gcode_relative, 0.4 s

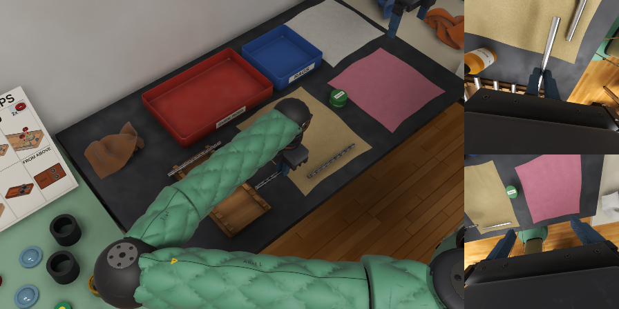R 611 -300 288, 0 0 -100, 0 -100 0, 110. L 577 140 58, 0 1 -100, -100 0 0, 11. Base. Camera 106 683 1091, 46 -37 -81, -62 -78 0

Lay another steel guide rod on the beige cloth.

T1 G91 G1 X0.0 Y-0.4 Z-0.1
T2 G91 G1 X-7.9 Y-87.8 Z-6.1 A0.0 B0.0 C0.0 S0.4
